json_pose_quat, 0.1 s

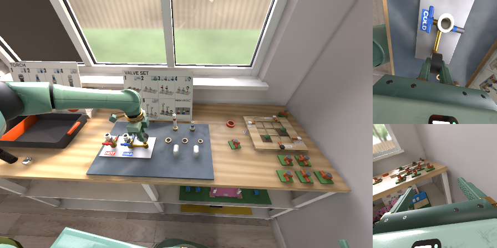R 237 -531 30, 98 -20 -7, -20 -98 -3, 110. L 497 289 106, 0 0 -100, 99 13 0, 21. Camera 146 14 594, 69 12 -71, 18 -98 0
{"right": {"position": [0.237, -0.531, 0.030], "rotation": [0.057, 0.726, -0.087, 0.679], "gripper": 0.110}, "left": {"position": [0.497, 0.289, 0.106], "rotation": [0.001, -0.658, -0.753, 0.000], "gripper": 0.021}}

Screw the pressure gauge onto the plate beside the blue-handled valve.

{"left": {"position": [0.496, 0.289, 0.101], "gripper": 0.012}}
